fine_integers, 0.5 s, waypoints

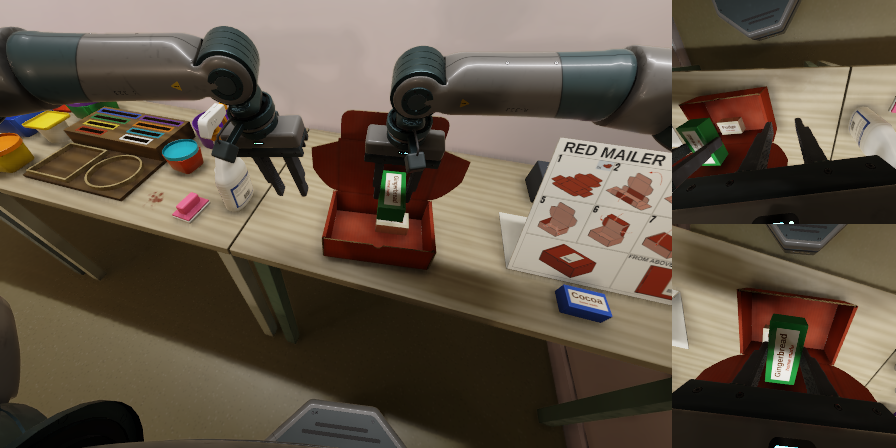R 583 -65 936, 20 -2 -98, 7 100 -1, 55. L 547 148 962, 20 -15 -97, 8 99 -14, 41. Base. Camera 133 9 1350, 64 7 -76, 11 -99 0
58326,-6452,93570,991,29370,-181,5484,54742,14789,96234,912,29261,-2149,4076,0,0,0

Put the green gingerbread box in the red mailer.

59345,1945,89752,831,29290,-51,5271,54732,14868,96218,912,29259,-2176,4077,2,3,1
